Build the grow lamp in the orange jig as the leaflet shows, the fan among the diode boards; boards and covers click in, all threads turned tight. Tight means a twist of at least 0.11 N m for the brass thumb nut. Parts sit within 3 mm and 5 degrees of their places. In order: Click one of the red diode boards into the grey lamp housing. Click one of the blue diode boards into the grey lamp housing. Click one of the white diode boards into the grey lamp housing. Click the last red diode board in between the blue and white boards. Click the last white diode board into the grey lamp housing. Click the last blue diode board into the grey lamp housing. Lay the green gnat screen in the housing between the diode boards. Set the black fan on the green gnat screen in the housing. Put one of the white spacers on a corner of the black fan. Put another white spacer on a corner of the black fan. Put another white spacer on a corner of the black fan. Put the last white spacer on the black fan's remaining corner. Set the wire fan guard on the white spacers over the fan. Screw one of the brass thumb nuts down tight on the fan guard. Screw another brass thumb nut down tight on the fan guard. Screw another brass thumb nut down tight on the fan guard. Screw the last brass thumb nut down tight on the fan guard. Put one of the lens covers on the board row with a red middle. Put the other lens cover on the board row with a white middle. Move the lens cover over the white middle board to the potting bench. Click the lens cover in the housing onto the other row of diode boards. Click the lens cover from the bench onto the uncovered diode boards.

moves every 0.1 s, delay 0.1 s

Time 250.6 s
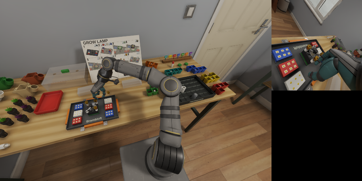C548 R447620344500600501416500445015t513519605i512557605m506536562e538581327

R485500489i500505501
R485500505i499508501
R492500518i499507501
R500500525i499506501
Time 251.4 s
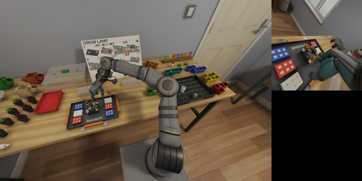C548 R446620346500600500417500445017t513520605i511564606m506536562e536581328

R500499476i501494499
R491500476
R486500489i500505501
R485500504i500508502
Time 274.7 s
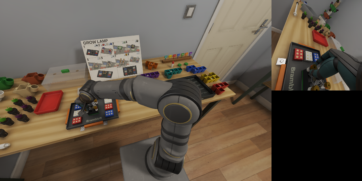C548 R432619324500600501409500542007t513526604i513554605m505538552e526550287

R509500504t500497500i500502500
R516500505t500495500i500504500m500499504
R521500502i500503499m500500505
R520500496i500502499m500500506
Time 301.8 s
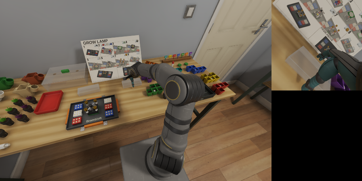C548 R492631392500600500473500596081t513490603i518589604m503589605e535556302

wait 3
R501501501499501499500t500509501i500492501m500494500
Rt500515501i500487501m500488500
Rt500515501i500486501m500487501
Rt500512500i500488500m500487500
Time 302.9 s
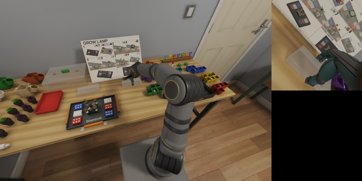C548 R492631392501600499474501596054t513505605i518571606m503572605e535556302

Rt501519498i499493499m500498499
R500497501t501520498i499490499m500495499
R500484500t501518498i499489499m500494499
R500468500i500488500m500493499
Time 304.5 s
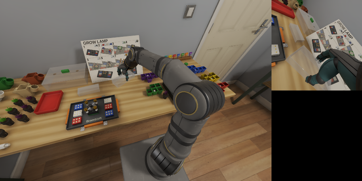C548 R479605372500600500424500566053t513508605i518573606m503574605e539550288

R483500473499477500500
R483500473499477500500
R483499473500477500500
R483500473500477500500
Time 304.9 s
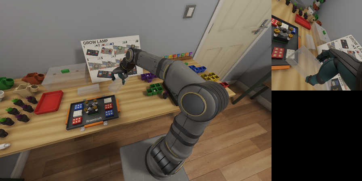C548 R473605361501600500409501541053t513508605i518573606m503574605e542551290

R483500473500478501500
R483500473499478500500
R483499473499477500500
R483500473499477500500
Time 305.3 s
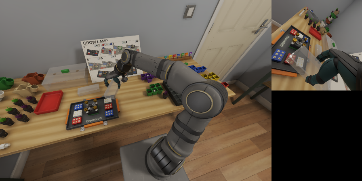C548 R466605351501600501401501513053t513508605i518573606m503574605e545553293

R483503473500477501500
R484508473500478500500
R486524477500481500500
R489540482499485500500
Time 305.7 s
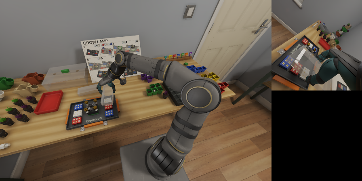C548 R460607341500600501401501484053t513508605i518573606m503574605e545556299

R493544490499491500500
R497537496500496500500
R500522499
hold
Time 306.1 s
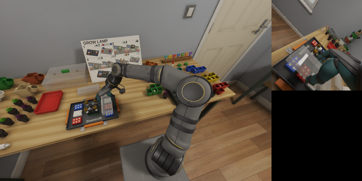C548 R457622337501600500404501474053t513508605i518573606m503574605e545559305

hold
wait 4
Rt500517498
hold
hold
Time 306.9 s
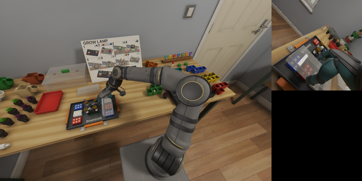C548 R458623337500600501403501474053t513508605i518573606m503574605e546559305

R500504502t501525496i499483498m500491499
R500508503t501528495i499481498m500490499
R500512502m500489498
R500512501t502529494
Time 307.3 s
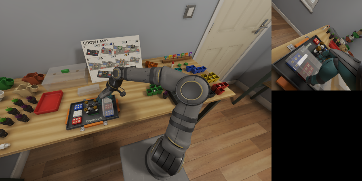C548 R457626338500600500403501474052t512508605i518572605m503573605e545560306

R500511500
R500508500i500481498
R500506500
R500504501
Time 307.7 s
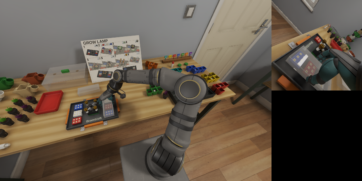C548 R457629338500600501403501474052t512508605i518572605m503573605e545561307

R499503501
hold
R500501499
R501502499500502500500
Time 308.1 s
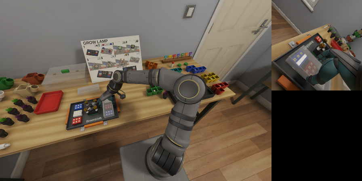C548 R457630338500600501403501474052t512508604i518572605m503573605e545561308

R502502499500500500500
R502501500500498500500
R502501502500498500500
R502501503500500500500
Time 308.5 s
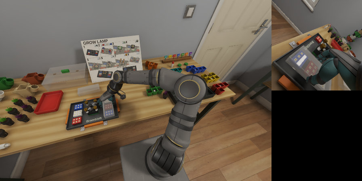C548 R457630338501600501404501473052t512508604i518572605m503573605e545561307

R501501503500502500500
R499500502500502500500
hold
R499499500500499500500
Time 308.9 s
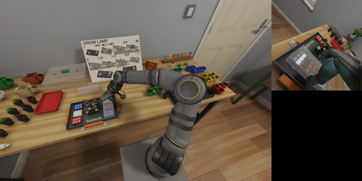C548 R457630338501600501403501475052t513508604i518572605m503573605e545561307

hold
R500500499
hold
hold
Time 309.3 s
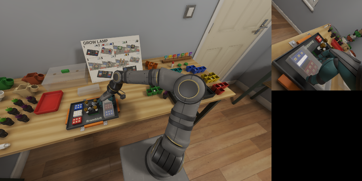C548 R457630338501600501403501474052t512508604i518572605m503573605e545561308

hold
Rt503533493i499478497m500488499
Rt504535491i499476496m500487498
R501503500t504536490
R501508500
R500511500
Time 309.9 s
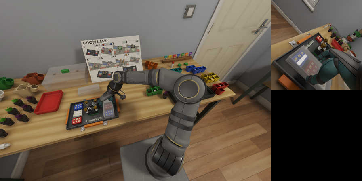C548 R457631338501600501403501474052t513508604i518572605m503573605e545561308

R500514500
R501514501
hold
R501513501
hold
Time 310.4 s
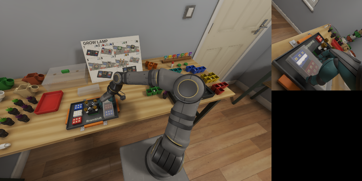C548 R457632338500600501403500474052t513507604i518571605m503572604e544561309

hold
R501515501
R501517501
hold
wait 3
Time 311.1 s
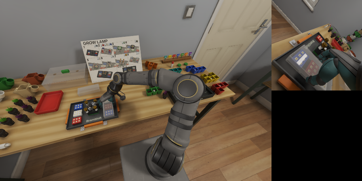C548 R456632339500600501403500474052t513507604i518571605m503571604e544562309

R501509501
R501503501
R501499501
R501496501
R501496500
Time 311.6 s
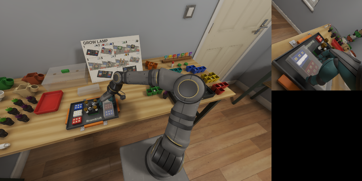C548 R457631338501600501404501474052t513507604i518571605m503572605e545561308

hold
R501498500
hold
hold
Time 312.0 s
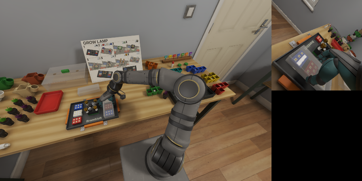C548 R457630338501600501403501474052t513507604i518571605m503572605e545561307

R500491501t502535492i499479497m501489498
R500482501t502531494i499481498m501490499
R501476500t501529495i500483498m500491499
R501476500500501500500t501527496i500484499m500492499
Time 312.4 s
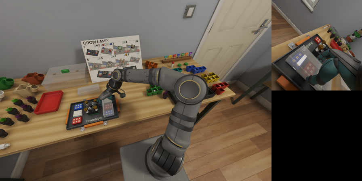C548 R457625338501600501403501474052t513507604i518572605m503572605e545559306

R501484500t501525497i500485499
Rt502524497m500492499
Rt502523497i499486499
Rm500493499
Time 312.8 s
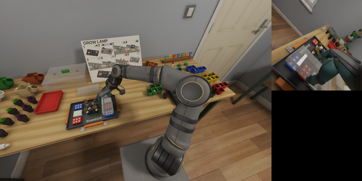C548 R458621338501600501403501475053t512507605i518572605m503572605e545558304

Rt501522497
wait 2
R500508501500499500500t502528495i500483498m500491499
R500516501499498501500t502529495i500482498m500490499
R500519500i500481498
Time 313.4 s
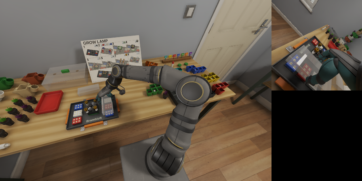C548 R458622338501600501403501474053t513507604i518572605m503573605e545559304

R501516500t502529494
R501511500
R501508500
R501506501
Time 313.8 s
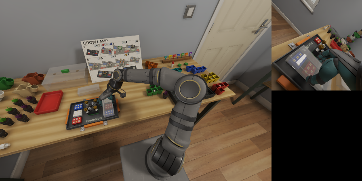C548 R458628338500600500404500473052t513508604i518572605m503573605e545561307

R500504501
R499503501500499500500
hold
R500501499500501500500
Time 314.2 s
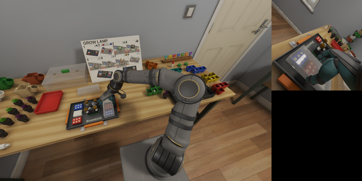C548 R457630338500600500404500472052t513508604i518572605m503573605e545561308

R501500498500502500500
R502500498500500500500
R502500500500498500500
R502500502
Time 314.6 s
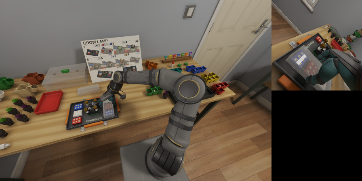C548 R458630338500600500404500473052t513508604i518572605m503573605e545561308

R501500503500500500500
R500500503500502500500
R499499502
R499499500
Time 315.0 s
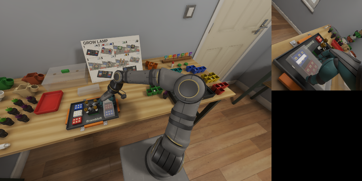C548 R458630339500600500404500473052t513508604i518572606m503573605e545561308

R500499499500499500500
hold
hold
hold
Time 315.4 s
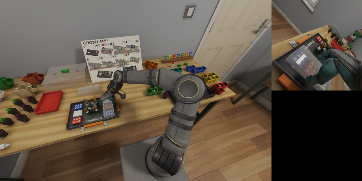C548 R458630338500600500404500473052t513508604i518572606m503573605e545561308

Rt502533493i499478497m501488498
R500500500t502535491i499476496m501487497
R500504500t502536491
R501508500
R501511500i499476496
R501514500t503537490
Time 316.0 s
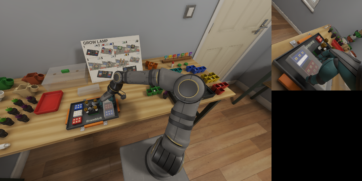C548 R457631338500600500404500473052t513508605i518572605m504572605e545562309

hold
R501513501
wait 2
R501514501
R501515501
hold
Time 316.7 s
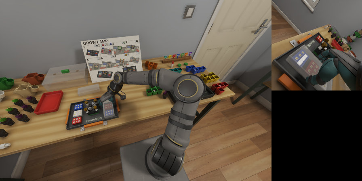C548 R457632339499600500404500473052t513507604i518571605m504572604e544562310

R501515501
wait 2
R501509501
R501503501
R501499501
R501496501
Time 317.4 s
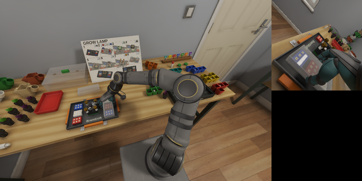C548 R457631338500600500404500473052t513507604i518571605m504572604e545562309

R501496500
hold
hold
hold
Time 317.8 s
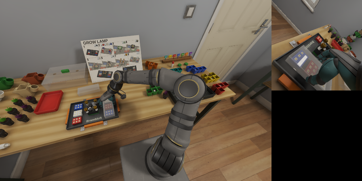C548 R457630338500600500404500473052t513507604i518571605m504572604e545561308

R500490501t503535492i499479497m500489499
R501481501t502532494i499481498m500491499
R501475501t502529495i499483498
R501477501t502526496i499484499m500492499
